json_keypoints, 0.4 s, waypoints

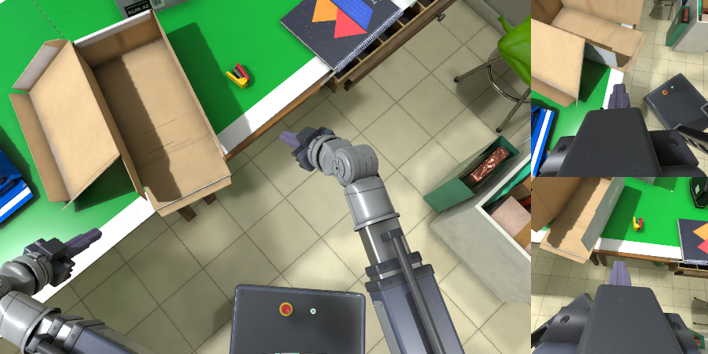R 573 104 190, 45 47 -76, 73 -69 0, 0. L 338 479 184, 54 -31 -78, -50 -87 0, 0. Camera 242 125 1082, 26 2 -97, 7 -100 0
{"right": {"points": [518.4, 47.6, 280.6, 565.4, 111.0, 189.7, 579.9, 97.3, 189.7]}, "left": {"points": [273.0, 516.4, 277.8, 333.3, 470.0, 184.4, 343.3, 487.4, 184.4]}}

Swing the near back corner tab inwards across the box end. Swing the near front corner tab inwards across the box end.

{"right": {"points": [474.8, 88.7, 294.6, 516.5, 171.5, 217.7, 533.3, 160.6, 217.7]}, "left": {"points": [297.8, 496.7, 291.1, 363.1, 435.3, 210.6, 375.2, 451.5, 210.7]}}
